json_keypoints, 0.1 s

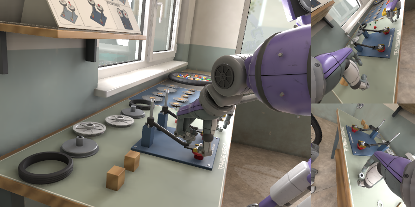R 258 -213 21, 0 0 -100, 63 77 0, 16, tips 15 25 124, 16 69 126, 6 44 75, -10 40 66. L 295 230 102, 1 -1 -100, -71 71 -1, 19, tips 16 -23 107, 17 -71 107, 6 -43 74, -10 -40 66. Base. Camera 231 756 349, 29 -92 -27, -94 -33 10
{"right": {"points": [257.9, -213.6, 140.5, 246.1, -227.3, 20.5, 269.1, -199.3, 20.5], "thumb": [15.4, 24.8, 124.3], "index": [15.5, 68.6, 125.5], "middle": [6.3, 43.5, 74.6], "ring": [-9.6, 40.3, 66.3]}, "left": {"points": [294.4, 230.2, 221.9, 281.6, 243.4, 101.7, 309.3, 215.7, 102.1], "thumb": [16.5, -23.0, 106.7], "index": [17.4, -70.9, 107.4], "middle": [6.3, -43.3, 74.2], "ring": [-9.9, -40.2, 66.0]}, "base": [0.0, 0.0, 0.000]}

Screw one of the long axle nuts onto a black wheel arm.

{"right": {"points": [258.0, -213.9, 135.5, 247.9, -225.0, 15.5, 267.2, -201.5, 15.6], "thumb": [15.4, 28.8, 124.3], "index": [15.5, 63.6, 125.5], "middle": [6.2, 44.0, 74.4], "ring": [-9.6, 40.4, 66.1]}, "left": {"points": [294.5, 230.2, 221.9, 281.9, 243.2, 101.7, 309.2, 215.8, 102.1], "thumb": [16.4, -23.1, 106.7], "index": [17.4, -70.5, 107.8], "middle": [6.3, -43.5, 74.0], "ring": [-9.9, -40.2, 66.1]}}
